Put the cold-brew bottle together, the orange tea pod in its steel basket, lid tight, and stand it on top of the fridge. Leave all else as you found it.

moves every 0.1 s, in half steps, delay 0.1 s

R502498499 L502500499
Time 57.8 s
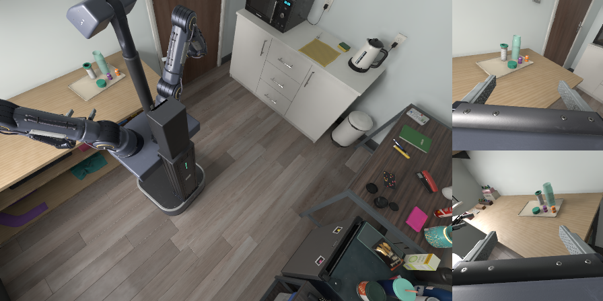C561 R425721531405531498508531595110e465639490 L326742433496520598599492506110e326655356

B505499505
B518497518
B534494533
B546492546
B550491549
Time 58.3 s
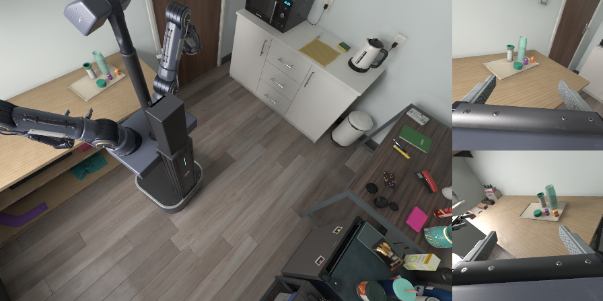C561 R412721537405531492502531595110e457639496 L319742433489520597599492512110e324655356

B546492546
L501498497 B534494533
B517498517
hold
hold
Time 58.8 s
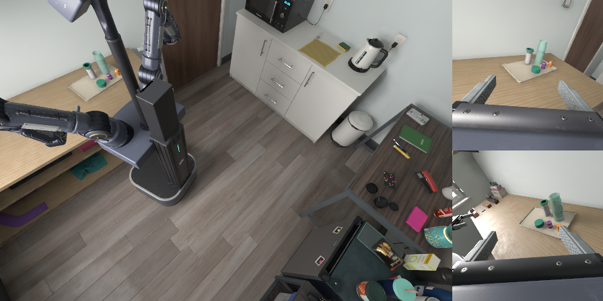C561 R384722548407531481491531595110e431639514 L304743434478521595597492524110e318655358

hold
hold
hold
hold
hold
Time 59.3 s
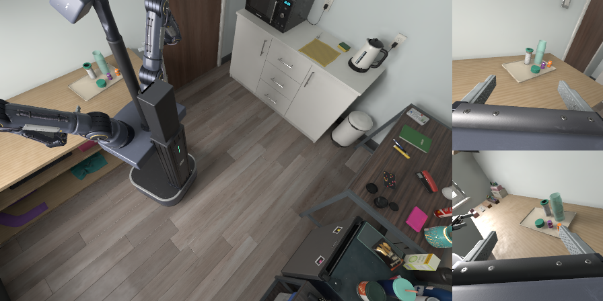C561 R385721547407531481491531595110e432639514 L305742434478520595597492524110e318655358

R488510500502500496460
R470522501502498492460
R450536501504484486460
R437548499505468481500
R435554498510452478500
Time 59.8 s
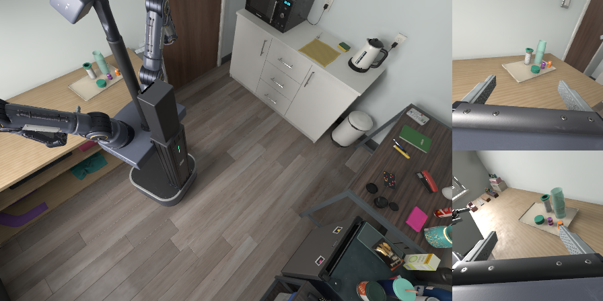C561 R378727547411538475486530594107e431640516 L305742433478520595597492524110e318655358

R435556498514446480460
R428560499517452481468
R419566503519466480500
R415564509519500480500
R417558515518532483500
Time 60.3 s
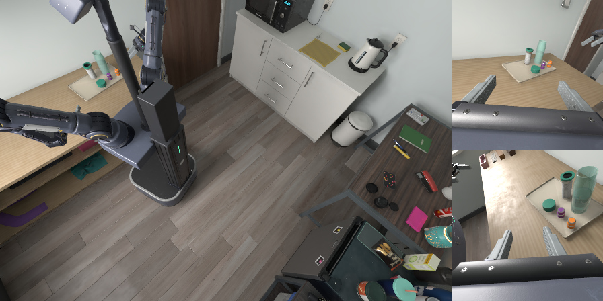C561 R358743548434557451456524587054e425649532 L305743434478520595597492524110e318655358

R428550516516554484500
R439542519513562486500
R449536520511564487500
R455536519509562488500
R467532514507548489500
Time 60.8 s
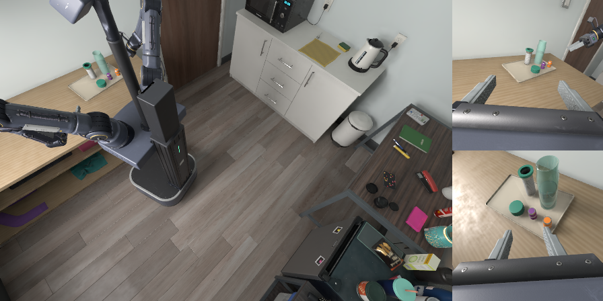C561 R340755553429570492504515599054e420650533 L305742434478520595597492524110e318655358

R482528508505530488500e510526529
R485526506504520491500e536550546
R488522502502516492500e557570560
R490520503501514493500e553578557
R485512511501516495500e531568547
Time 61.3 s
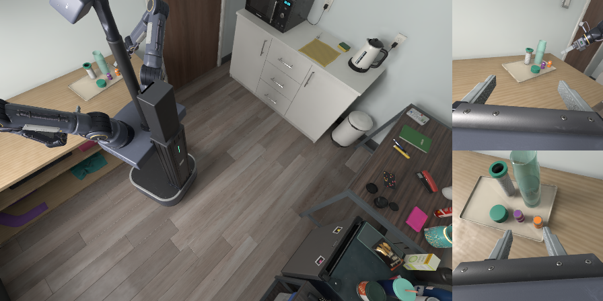C561 R334762555436576510528511595054e425660543 L305742434478520596597492524110e318655358

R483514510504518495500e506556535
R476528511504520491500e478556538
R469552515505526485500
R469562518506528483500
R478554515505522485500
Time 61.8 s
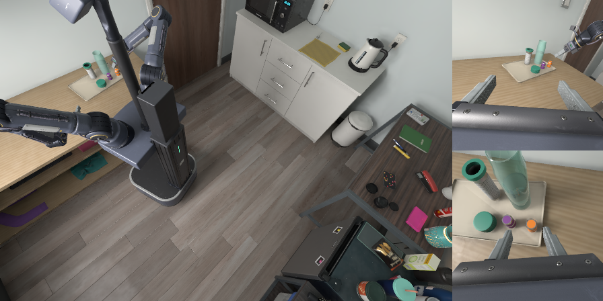C561 R328771558446581524546504589054e424676554 L305742434478520595597492524110e318655358

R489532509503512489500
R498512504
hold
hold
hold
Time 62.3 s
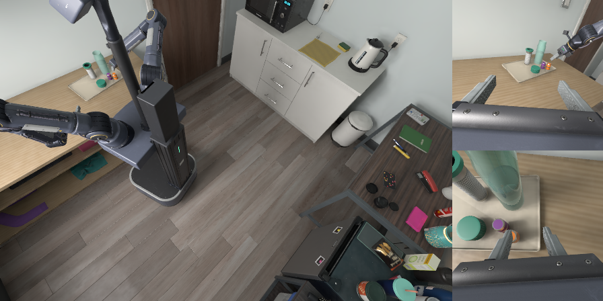C561 R326777560453583529553500585054e416684557 L305742434478520595597492524110e318655358

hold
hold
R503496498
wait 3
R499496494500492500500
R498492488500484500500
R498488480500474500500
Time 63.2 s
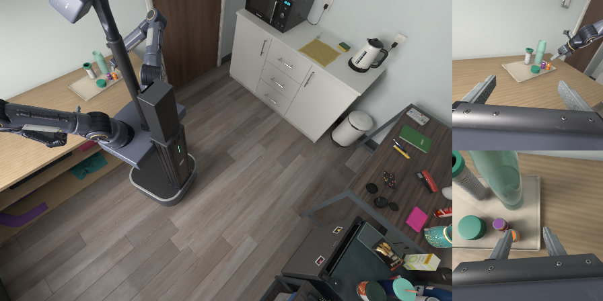C561 R326777560453583528551500586054e416683557 L305742434478520595597492524110e318655358

R498486476500464500500
R498490471498454501500
R499496473497450499500e500476488
R500504479500454500500
R499510487500460500500
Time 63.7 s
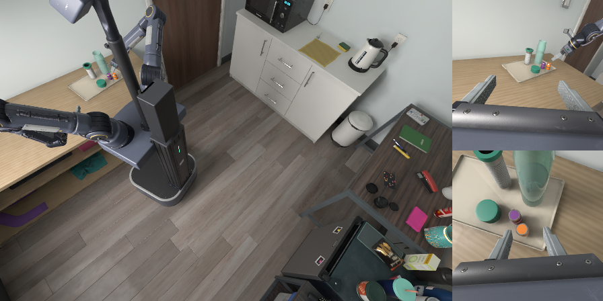C561 R325775554447584511520500598054e417676554 L305742434478520596597492524110e318655358

R502512492500470500500
R501510495500478500500
R502506496500488500500
hold
hold
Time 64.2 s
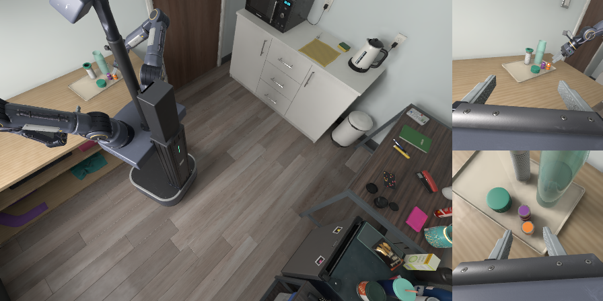C561 R325778552445584498496500600054e421683557 L305742434478520595597492524110e318655358

R495510499
R487524498
R482536497
R483542498502500499471
R483538498
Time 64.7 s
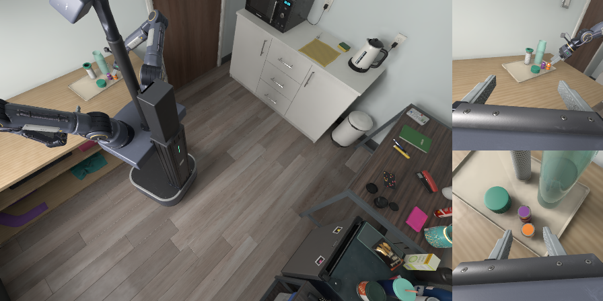C561 R323782552446584497496501600054e417686558 L305742434478520595597492524110e318655358

R486528499
R493516499
hold
hold
hold
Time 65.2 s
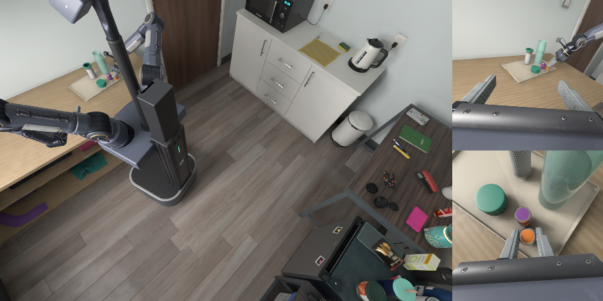C561 R319789552446584498496500600028e411690559 L305742434478520595597492524110e318655358

hold
R501498497500500500496
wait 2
R502498499
R503488501500502500500
R503472501500510500500
R501446502500518500500
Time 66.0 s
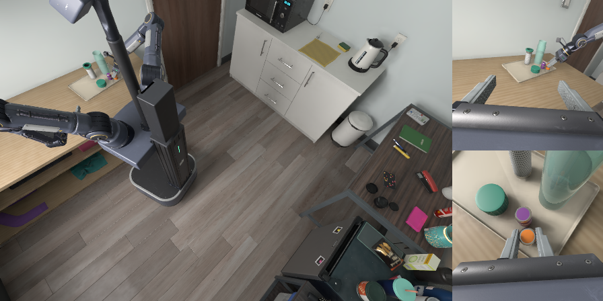C561 R319788552446584498497500600028e411689559 L305743434478520595597492524110e318655358

R499422503501528502500
R495406503500536500500
R488394502500544500500
R470400501500548500500e482436460
R451412498500548500500e462460469
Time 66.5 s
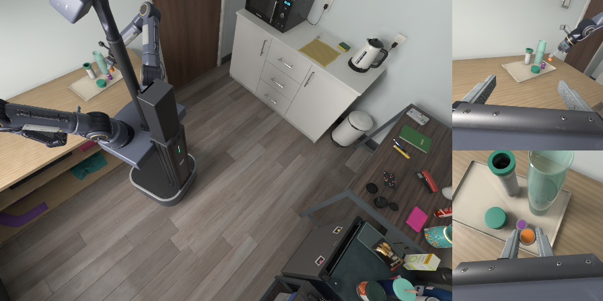C561 R318768553447584512523500597028e410670551 L305742434478520595597492524110e318655358

R429430497500550500500e434484478
R411446493500548500500e411504482
R398462491503548501500e393520483
R392472492503546501500
R403486491501542502500
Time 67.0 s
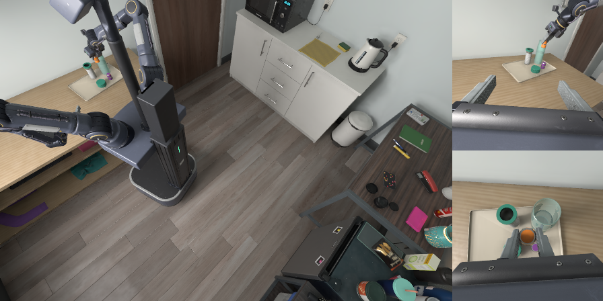C561 R299752552458584533561500579028e393667544 L305743434478520595597492524110e318655358

R422504492500540500500
R451520495500534500500
R478530498501524502500
R497526502501514502500
R503514501
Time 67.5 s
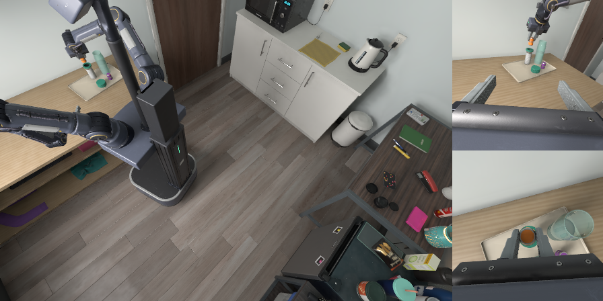C561 R281754550470584545584500555028e370676538 L305743433478520595597492524110e318655358

R503502501
hold
hold
hold
R503508501
R502518503
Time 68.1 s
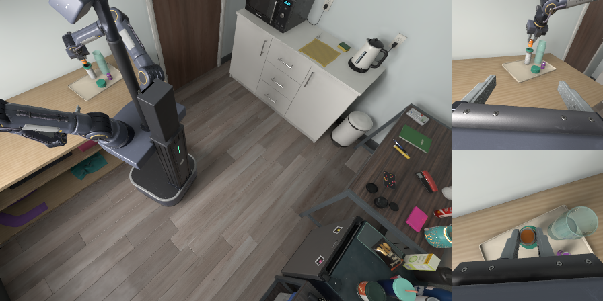C561 R281756551471584546585500553028e369676538 L305743433478520596597492524110e318655358

R502526503
R501524502
R502524499
R503524498
R503522501
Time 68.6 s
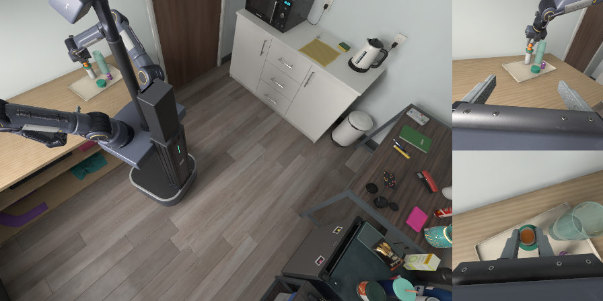C561 R281762551471584546585500553028e368679539 L305743433478520596597492524110e318655358

R503518501500502500510
R503512501
R502504499
hold
hold
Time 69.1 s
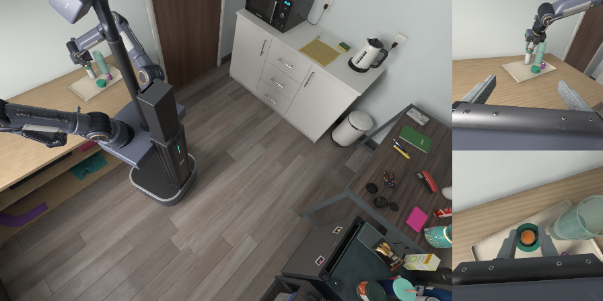C561 R281766551472584546585500552038e367681539 L305743433478520596597492524110e318655358

hold
R502498499500500500536
hold
hold
hold
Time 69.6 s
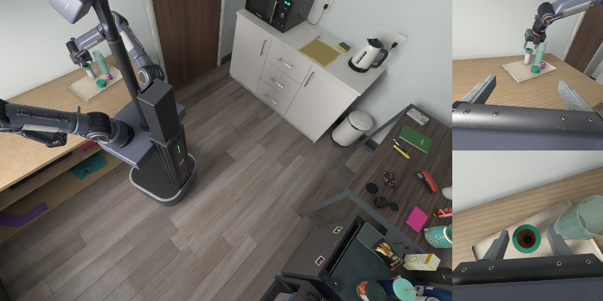C561 R281766551472584546585500552073e367681539 L305743433478520596597492524110e318655358

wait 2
R502504499502498503500
R501510497505498504460
R500512496507500505460
R498510497505500504460
R499506498504500502500
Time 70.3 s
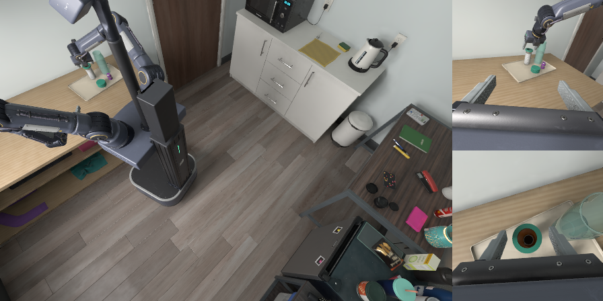C561 R281768551470582548585500553073e366682538 L305743434478520596597492524110e318655358

R502502499501500502460
R502502499500500500490
R503502501500500500490
R503500501500500500490
hold
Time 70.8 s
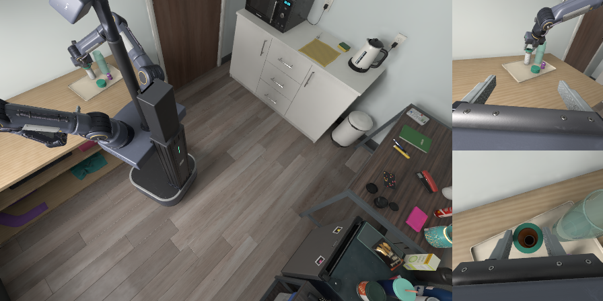C561 R281768550469581550585500553052e365682538 L305742433478520596597492524110e318655358

hold
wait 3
R502486499500496500500
R502466499500490500500
R500440500500486500500
R501420497500482500500
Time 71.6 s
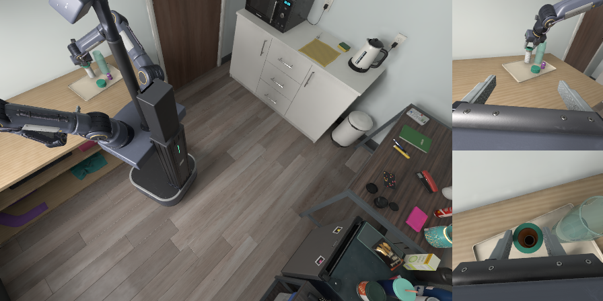C561 R281764550466581548582500557052e367680538 L305743434478520596597492524110e318655358

R499404498500476500500
R499394498500474500500e548458507
R499392498500474500500e550462506
R500392496500472500500e548466503
R507392496501470502500
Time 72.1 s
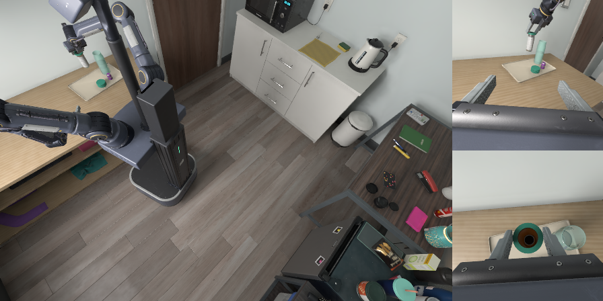C561 R280739550457581540569500573052e378669539 L305743434478520596597492524110e318655358

R520396495501470502500
R542424492500472500500
R557454491500474500500
R556482493500480500500
R544494496500486500500
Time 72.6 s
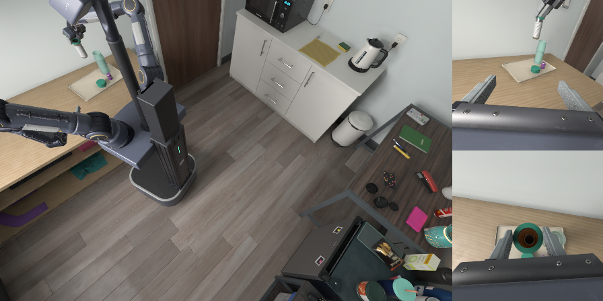C561 R289720548448581529549500587052e394660540 L305742434478520596597492524110e318655358

R523500496
hold
hold
hold
R505502513
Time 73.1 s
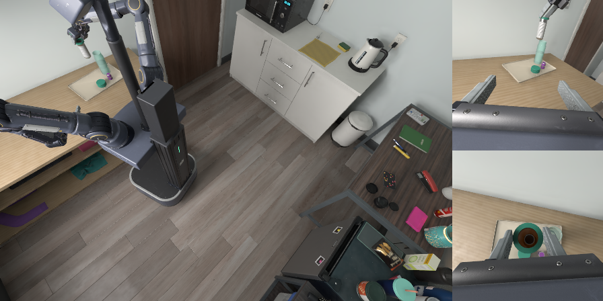C561 R293720548447581526545500589052e400658540 L305743434478520596597492524110e318655358

R510502529
R515504547
R517506555
R519508558
R519508558
